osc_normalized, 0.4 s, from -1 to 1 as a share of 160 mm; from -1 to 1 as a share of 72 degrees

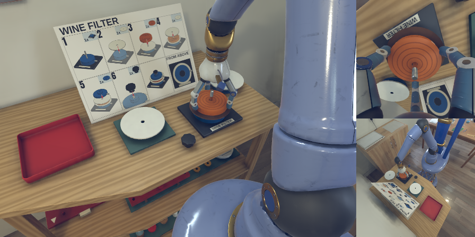R 422 -213 66, 1 0 -100, 92 40 1, 103, tips 0 -61 147, 51 29 147, -50 28 147. Base. Camera 64 228 526, 54 -46 -70, -65 -76 0

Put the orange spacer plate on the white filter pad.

[-0.003, -0.005, 0.328, 0.000, 0.000, 0.000, -0.23, 0.000, 0.000, 0.000, 0.000, 0.000, 0.000, 0.000, 0.000, 0.000, 0.000, 0.000, 0.000]
